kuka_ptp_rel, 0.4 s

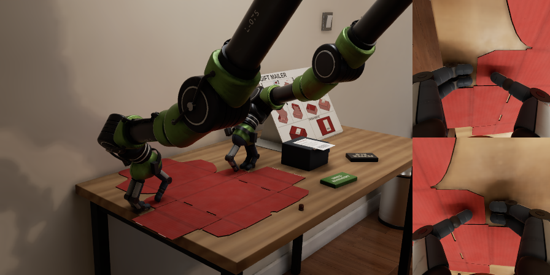R joints 15 36 34 45 -87 65, 622 -265 1, 0 12 -99, 1 -99 -12, 27, tips 0 -23 129, 12 21 130, -12 21 130. L joints -2 29 46 48 -78 81, 617 105 1, 0 -12 -99, 1 -99 12, 28, tips 0 24 129, 12 -21 130, -12 -21 129. Torso joints 705. Base. Camera -264 811 501, 67 -69 -27, -72 -70 1

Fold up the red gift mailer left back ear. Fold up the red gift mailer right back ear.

R: PTP_REL {A1 -1.32, A2 -2.44, A3 5.36, A4 0.26, A5 -1.15, A6 2.91}
R: GRIP(29.8)
R: SET_index({index_x 0.0, index_y 1.1, index_z 0.6})
R: SET_middle({middle_x 0.0, middle_y 1.2, middle_z 0.5})
L: PTP_REL {A1 -1.57, A2 -0.49, A3 1.75, A4 -0.02, A5 0.33, A6 1.96}
L: GRIP(28.9)
L: SET_thumb({thumb_x 0.0, thumb_y -1.0, thumb_z 0.5})
L: SET_index({index_x 0.0, index_y -1.2, index_z 1.1})
L: SET_middle({middle_x 0.0, middle_y -1.3, middle_z 1.1})
